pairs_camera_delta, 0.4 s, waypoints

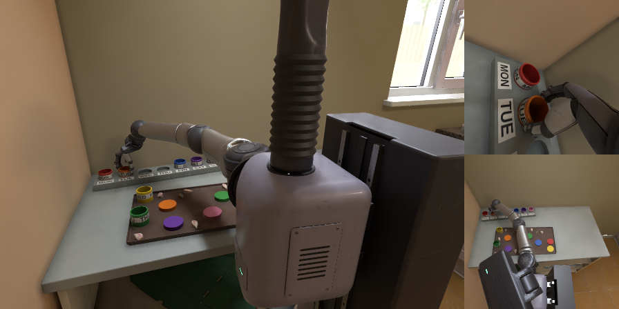R -427 62 1033, 0 94 34, -89 -16 43, 45, tips 13 9 105, 20 67 105, 5 66 105, -9 36 47. Base. Camera 461, 0 -94 -35

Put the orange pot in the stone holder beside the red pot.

position x=+0 y=-2 z=+0 rotation rx=+0.4 ry=+0.0 rz=-0.1 grip=+7 thumb thumb_x=+0 thumb_y=-5 thumb_z=+0 index index_x=+0 index_y=+4 index_z=+0 middle middle_x=+0 middle_y=+4 middle_z=+0 ring ring_x=+1 ring_y=-1 ring_z=+1 | base forward=+0 left=+0 turn_left=+0.0
